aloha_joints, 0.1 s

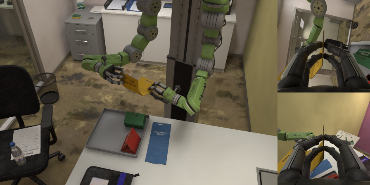R joints 19 3 32 73 142 -131 63, 515 -87 430, 7 100 0, 100 -7 4, 0, tips 18 -6 145, 18 6 146, -18 6 146, -18 -7 146. L joints 11 -28 53 62 138 -133 -35, 383 11 316, -7 -100 0, -15 1 -99, 0, tips 19 4 146, 18 -8 146, -18 -8 146, -18 4 146. Torso joints 835. Base. Camera 1363 602 1250, -63 -44 -64, -55 83 -2
[0.197, -0.496, 0.927, 1.083, 2.412, -2.329, -0.618, 0.00, 0.019, 0.004, 0.146, 0.018, -0.008, 0.146, -0.018, -0.008, 0.146, -0.018, 0.004, 0.146, 0.325, 0.059, 0.557, 1.268, 2.480, -2.281, 1.107, 0.00, 0.018, -0.006, 0.145, 0.018, 0.006, 0.146, -0.018, 0.006, 0.146, -0.018, -0.007, 0.146, 0.835, 0.000, 0.000, 0.000]

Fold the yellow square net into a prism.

[0.192, -0.520, 0.990, 1.090, 2.418, -2.321, -0.407, 0.00, 0.019, -0.019, 0.132, 0.018, 0.023, 0.126, -0.018, 0.024, 0.125, -0.018, -0.026, 0.126, 0.329, 0.054, 0.559, 1.306, 2.489, -2.280, 0.979, 0.00, 0.018, 0.015, 0.132, 0.018, -0.026, 0.124, -0.018, -0.027, 0.124, -0.018, 0.026, 0.125, 0.835, 0.000, 0.000, 0.000]
